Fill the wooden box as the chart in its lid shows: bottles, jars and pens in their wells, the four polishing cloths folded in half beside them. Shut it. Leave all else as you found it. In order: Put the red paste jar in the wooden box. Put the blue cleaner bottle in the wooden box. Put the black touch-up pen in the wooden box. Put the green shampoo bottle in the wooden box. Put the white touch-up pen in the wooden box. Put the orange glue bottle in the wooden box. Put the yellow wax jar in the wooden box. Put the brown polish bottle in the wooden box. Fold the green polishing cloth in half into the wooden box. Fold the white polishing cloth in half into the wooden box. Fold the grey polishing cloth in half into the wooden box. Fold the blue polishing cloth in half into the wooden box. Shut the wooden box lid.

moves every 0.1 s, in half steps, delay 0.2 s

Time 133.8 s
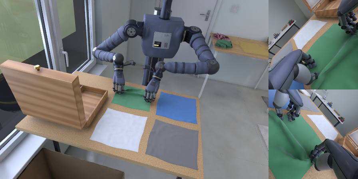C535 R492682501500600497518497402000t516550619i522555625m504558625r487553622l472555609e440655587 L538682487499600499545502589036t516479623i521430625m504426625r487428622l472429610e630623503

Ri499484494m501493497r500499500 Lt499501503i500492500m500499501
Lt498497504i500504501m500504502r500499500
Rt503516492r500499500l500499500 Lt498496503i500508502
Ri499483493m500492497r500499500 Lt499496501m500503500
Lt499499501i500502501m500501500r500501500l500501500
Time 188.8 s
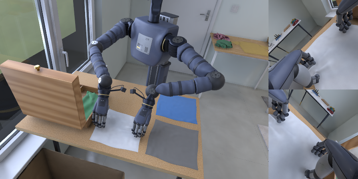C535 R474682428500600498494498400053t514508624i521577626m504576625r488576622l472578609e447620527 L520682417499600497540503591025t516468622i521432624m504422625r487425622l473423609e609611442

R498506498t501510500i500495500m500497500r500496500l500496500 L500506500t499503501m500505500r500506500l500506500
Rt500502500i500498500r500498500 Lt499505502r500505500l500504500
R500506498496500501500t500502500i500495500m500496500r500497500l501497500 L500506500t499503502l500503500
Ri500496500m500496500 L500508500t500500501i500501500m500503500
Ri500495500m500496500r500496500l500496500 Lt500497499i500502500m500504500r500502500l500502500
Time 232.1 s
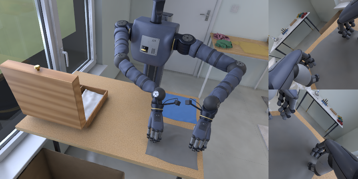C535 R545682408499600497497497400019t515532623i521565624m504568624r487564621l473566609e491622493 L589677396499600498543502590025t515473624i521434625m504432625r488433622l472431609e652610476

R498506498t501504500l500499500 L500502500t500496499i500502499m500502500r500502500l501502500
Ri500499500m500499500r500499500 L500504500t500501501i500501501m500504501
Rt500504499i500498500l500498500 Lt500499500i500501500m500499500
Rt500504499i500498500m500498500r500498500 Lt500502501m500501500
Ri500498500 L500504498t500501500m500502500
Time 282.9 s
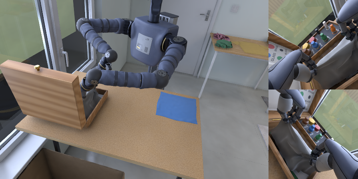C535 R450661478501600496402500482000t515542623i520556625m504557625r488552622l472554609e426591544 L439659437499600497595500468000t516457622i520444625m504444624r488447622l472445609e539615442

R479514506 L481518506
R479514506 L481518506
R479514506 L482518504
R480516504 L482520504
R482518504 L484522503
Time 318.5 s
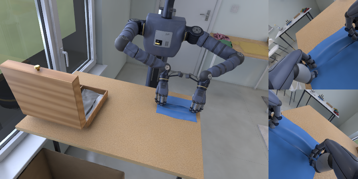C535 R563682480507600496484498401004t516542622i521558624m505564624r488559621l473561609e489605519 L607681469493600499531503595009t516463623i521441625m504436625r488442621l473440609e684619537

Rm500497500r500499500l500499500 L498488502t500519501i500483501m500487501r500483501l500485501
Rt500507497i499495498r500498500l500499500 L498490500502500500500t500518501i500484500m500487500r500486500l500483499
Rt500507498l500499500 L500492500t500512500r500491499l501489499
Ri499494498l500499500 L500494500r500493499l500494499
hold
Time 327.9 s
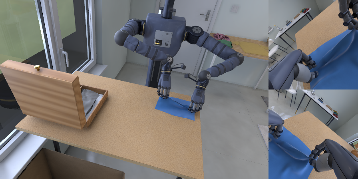C535 R564668480507600496485497401000t516543622i521557625m505560624r488556621l472558609e488596519 L605682469493600499531503595005t515463625i521445626m504441625r488446622l472446610e683620536

Li500507498m500505500r500505500
Lt500497499i500503499m500506500
Lm500506499
Li499502499m500507499
Lt500491498i499504499m501502499
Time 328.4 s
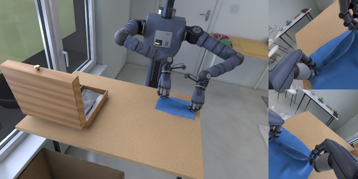C535 R564668480507600496485497401000t516543622i521557625m505560624r488556621l472558609e488596519 L605682469493600499531503595001t515463626i522447626m503447626r488452622l473451610e683620536

Lt501485496i499507498m501502498
Lt501480493i499510496m501503497
Lt502479493i499511496m500505498
Lm500505498
hold
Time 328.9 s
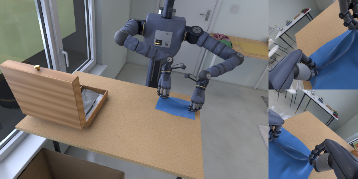C535 R564668480507600496485497401000t516543622i521557625m504560624r488556621l472558609e488596519 L605682469493600499531503595000t515462626i521447626m504448626r488453622l473451610e683620536

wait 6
R500498500 L500498500
R500496500500498500500 L500494500500502500500
R498494498500496500500 L500486500500506500500
R498492500500494500500 L502476502500506500500t501480493
R498490500500494500500 L502470500500506500500
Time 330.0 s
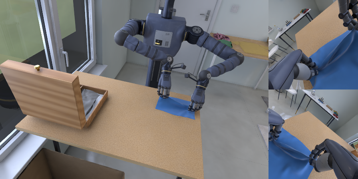C535 R564668480507600497487498401000t516543622i521557625m505560624r488556621l472558609e488595519 L605680469493600499533503594000t515462626i522447626m504448626r488453622l473451610e684619536

R496488501500494500500 L500470500500506500500
R496488501 L500472500
R496490503 L500470500500502500500
R498490500 L498468500500502500500
R498488500 L498470500502502500500
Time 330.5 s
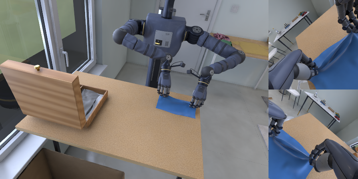C535 R563665480507600497491498400000t516543622i521557625m505560624r488556621l472558609e486594520 L605672469493600499537503593000t515461626i522447626m504448626r488453622l473451610e685616537

R496488501 L500470500500502500500
R496488501 L500470500500502500500
R496488501 L500474500
R498492502 L500478500500502500500
R498494502 L500484500
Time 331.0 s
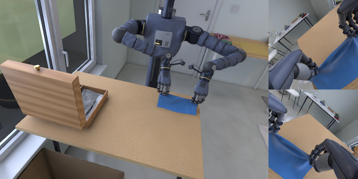C535 R563661480507600497490497400000t516543622i521557625m505560624r488556621l472558609e485592520 L605664469493600500538503592000t515461626i522447626m504449626r488453622l473451610e685614536

L500490500
hold
R500500500 L498498500
hold
hold
hold
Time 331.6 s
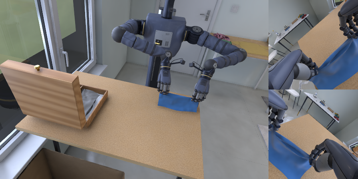C535 R562661480507600497491498400000t516543622i521557625m505560624r488556621l472558609e484592521 L605662469493600500539503592000t515461626i522447626m504449626r488453622l473451610e685613536

R500494500 L500494500
R500488500 L500486500500502500500
R500480500 L500478500
R500472500502500500500e498482502 L500472500502502500500
R500468500e499476504 L500466500
R502466500 L502464500502502498500
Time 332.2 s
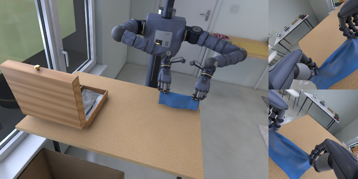C535 R562657480507600498491498400000t516543622i521557625m505560624r488556621l472558609e484589521 L605658469493600501540502592000t515461626i522447626m504449626r488453622l473451610e686611536

R507468503502502500500 L505466497502504498500
R511468504502504500500 L507466494500506500500e500482498
R517470505500508500500 L513470493500510500500
R522470506500510500500 L517470493500512498500
R526472505500510500500 L518472490500512498500
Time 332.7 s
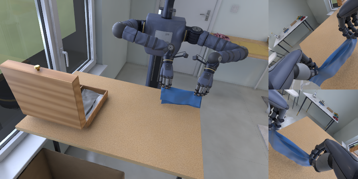C535 R565648481507600498487499401000t516543622i521557625m505560624r488556621l472558609e486584521 L607649468494600502545501590000t515461626i522447626m504449626r488453622l473451610e686608536

R526476505500510500500 L518474488500512498500
R522478506500510500500 L516476491500512500500
R517480505500508500500 L515478493500510500500
R513484503500506500500 L511486494500508500500
R509490502e512490500 L507492496
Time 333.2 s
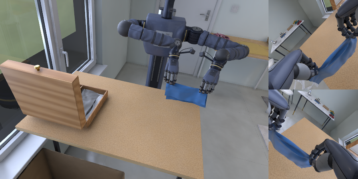C535 R571641482507600497478499402000t516543622i521557625m505560624r488556621l472558609e494581520 L611642466495600502554501584000t515461626i522447626m504449626r488453622l473451610e687606537

R504496501e508490500 L504496497500502498500
hold
L498500500500500500500
hold
hold
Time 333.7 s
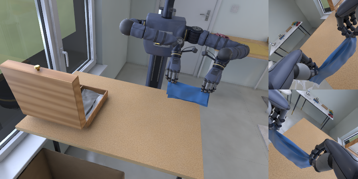C535 R572640482507600498477499403000t516543622i521557625m505560624r488556621l472558609e495580520 L612641465496600502556501583000t515461626i522447626m504449626r488453622l473451610e687605537

hold
hold
hold
hold
hold
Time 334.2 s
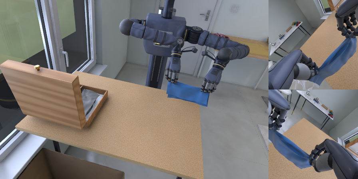C535 R572640482507600497477499403000t516543622i521557625m505560624r488556621l472558609e495580520 L612641465496600502556501583000t515461626i522447626m504449626r488453622l473451610e687605537

hold
B502500497
B507500488
B514500474
L495502495 B521499459
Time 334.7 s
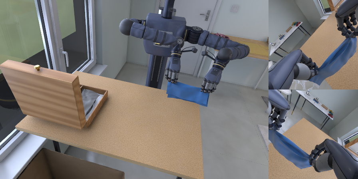C535 R570640481507600497475499403000t516543622i521557625m505560624r488556621l472558609e494580520 L609640463496600502558501582000t515461626i522447626m504449626r488453622l473451610e686605534

R495502495502502500500 B528499446
R493502495 B533498438
R496500499 L496500499 B537498431
B540497426
B541497423
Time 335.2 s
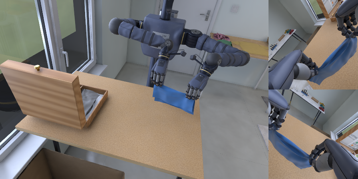C535 R541640467506600497456500410000t516543622i521557625m505560624r488556621l472558609e474580521 L577641442496600503572501569000t515461626i522447626m504449626r488453622l473451610e665605497

R496500501 L496500501500502500500 B541497424
B540497427
L500498502 B537497433
B532498441
B527498452
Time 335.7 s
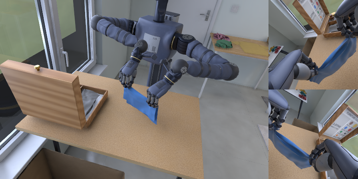C535 R497640458505600495433500425000t516543622i521557625m505560624r488556621l472558609e448580528 L524641424497600504589501546000t515461626i522447626m504449626r488453622l473451610e624605453

R505498503 B521499463
R504498501 L504498501 B513499477
L506498501 B506499491
R509498502 L509496502
hold
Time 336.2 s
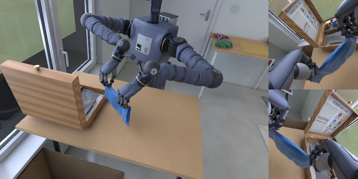C535 R477640458505600495425500434000t516543622i521557625m505560624r488556621l472558609e437580534 L500641421498600504594500535000t515461626i522447626m504449626r488453622l473451610e603605437

L502500500500498500500
R496500499
L498502500500500500500
hold
L502498502
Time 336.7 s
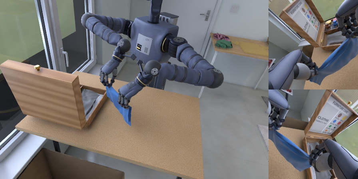C535 R478640458505600494425500434000t516543622i521557625m505560624r488556621l472558609e437580533 L501641421498600504593501536000t515461626i522447626m504449626r488453622l473451610e604605438

hold
hold
B500500500
hold
hold
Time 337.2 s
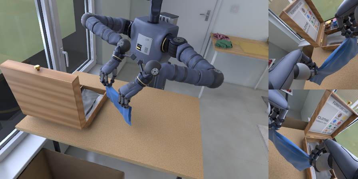C535 R478640458504600494425500434000t516543622i521557625m505560624r488556621l472558609e437580533 L501641421498600504593501536000t515461626i522447626m504449626r488453622l473451610e604605438

hold
hold
hold
hold
hold
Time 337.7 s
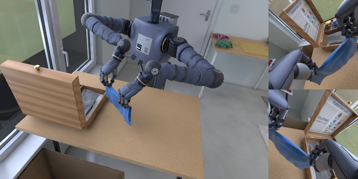C535 R478640458504600494425500434000t516543622i521557625m505560624r488556621l472558609e437580533 L501641421498600504593501536000t515461626i522447626m504449626r488453622l473451610e604605438

hold
hold
hold
hold
hold
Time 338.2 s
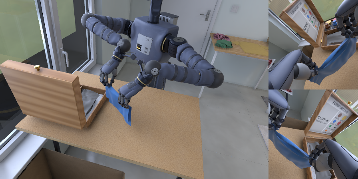C535 R478640458504600494425500434000t516543622i521557625m505560624r488556621l472558609e437580533 L501641421498600504593501536000t515461626i522447626m504449626r488453622l473451610e604605438

hold
R499498504500504500500 L495498503500504500500
R498498509500506500500 L485498505500506500500
R495496513500510500500 L475496509500510500500
R491496518500516500500 L467496511500516500500
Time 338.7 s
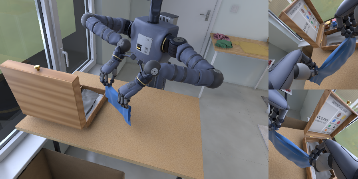C535 R478640459504600494423500436000t516543622i521557625m505560624r488556621l472558609e437580533 L499640422498600504594501533000t515461626i522447626m504449626r488453622l473451610e602606437

R490494522500518500500 L462494514498518500500
R490494522500520500500 L458492515498518500500
R490494522500520500500 L456492515500520498500
R491494524502520500500 L456494515500520498500
R489494525502520500500 L456494515500520500500
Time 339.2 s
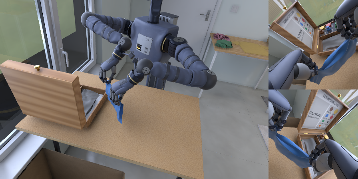C535 R476639464503600493414499449000t516543622i521557625m505560624r488556621l472558609e437578534 L490639425499600504598500518000t515461626i522447626m504449626r488453622l473451610e592606434

R489494525500520500500 L458494517500520500500
R491494524500520500500 L458494517500520500500
R490494522500520500500 L458494517500520500500
R490494522500520500500e501490504 L458494515498520500500
R488496523502520500500e503486504 L456494515498520500500
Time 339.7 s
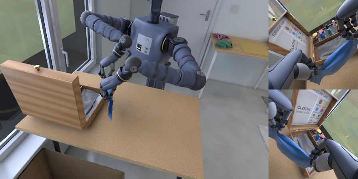C535 R473637471502600493406500467000t516543622i521557625m505560624r488556621l472558609e436577535 L478637429500600504600500499000t515461626i522447626m504449626r488453622l473451610e579607432

R486496523502520500500e503480505 L456494515500520500500
R484496520500520500500e504472509 L458494515500518500500
R479496518500516500500e498480513 L458498515500514500500
R477498517500510500500e491492514 L458500515500510500500
R472500514500506500500 L456502513500508500500
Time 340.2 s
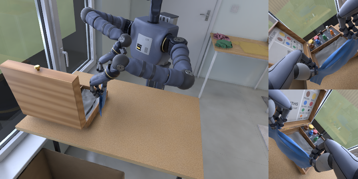C535 R468636477501600493401500485000t516543622i521557625m505560624r488556621l472558609e436572538 L465636434501600504598500480000t515460626i522447626m504449625r488453622l473451610e565607432

R467500511502506500500 L455504511500506500500
R467502511502506500500 L456504513498506500500
R467502511500506500500 L456504513498506502500e457496509
R467500511500506502500 L456504513500506502500e459494510
R467500511500506502500 L458504513500506500500
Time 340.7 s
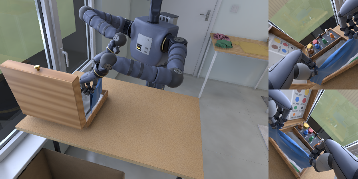C535 R460636480501600493400500490000t516543622i521557625m505560624r488556621l472558609e431573543 L454637437501600503597500475000t515460626i522447626m504449625r488453622l473451610e553607435

R467500511500506500500 L457504511500506500500
R467502511500506500500 L457504511500506500500
R466502511500506500500 L456504513500506500500
R466502511500506500500 L456506513498506500500
R466504511500506500500 L458508513498504502500
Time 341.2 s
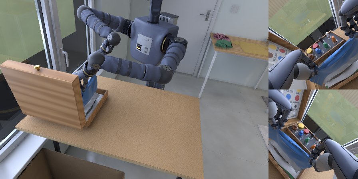C535 R451637483500600493400500496000t516543622i521557625m505560624r488556621l472558609e427573548 L442638440502600504595499469000t515460626i522447626m504449625r488453622l473451610e540606439

R466506511500504500500 L459510510500504502500
R463508510 L459514510500502500500
R463510510e486500523 L459516510
R465510509 L465514509
R471508508 L471512508
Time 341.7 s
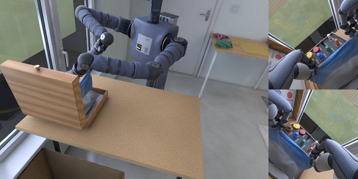C535 R441639485500600493400500499000t516543622i521557625m505560624r488556621l472558609e423575554 L431642443502600504594500467000t515460626i522447626m504449625r488453622l473451610e528606445

R479506506 L480510504
R486504503 L486506503
hold
hold
L500500500
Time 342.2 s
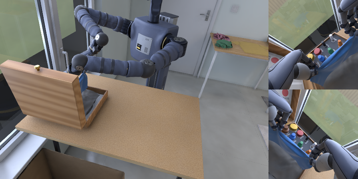C535 R436640487500600493400500499000t516543622i521557625m505560624r488556621l472558609e421576558 L426644444502600503594500467000t515460626i522447626m504449625r488453622l473451610e523606449

hold
R500500502
hold
hold
hold
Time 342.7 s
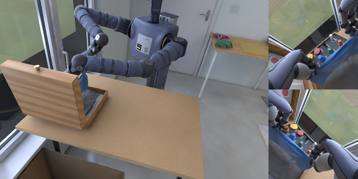C535 R436640487500600493400500499000t516543622i521557625m505560624r488556621l472558609e421576558 L426644444501600503594500467000t515460626i522447626m504449625r488453622l473451610e523606449

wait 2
R500502500 L500502500
R498504500 L498506500500498500500
R496506499 L494510501500496500500
R496508499500498500500 L492512502500496500500
R496510501500496500500 L492514500500496500500
R496512501500496500500 L492516500500494500500
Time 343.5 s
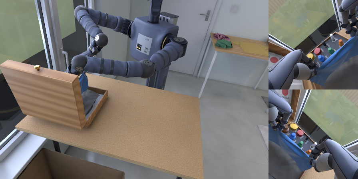C535 R435641487500600493400500498000t516543622i521557625m505560624r488556621l472558609e420576558 L425646444501600503595500469000t515460626i522447626m504449625r488453622l473451610e522607450

R500514500 L496516501
R504514499500498500500 L500514500
R507516496 L504514497
R512516498 L504514497
R510516498 L504512499
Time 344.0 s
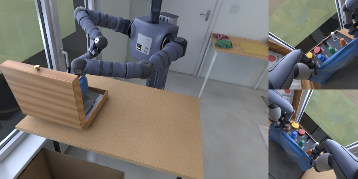C535 R436645486500600493400500496000t516543622i521557625m505560624r488556621l472558609e420579557 L424650444501600503596500471000t515460626i522447626m504449625r488453622l473451610e522609450

R506516499 L504510499
R502518500 L504510499
R498518500 L502512500
R494516501 L500510500
R495514503 L500508502
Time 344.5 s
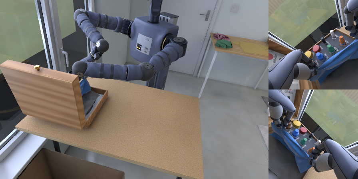C535 R437650486500600493400500496000t516543622i521557625m505560624r488556621l472558609e420581555 L425653444501600503596500471000t515460626i522447626m504449625r488453622l473451610e523611450

R496510503 L500506502
R498506500 L500504500
hold
hold
hold
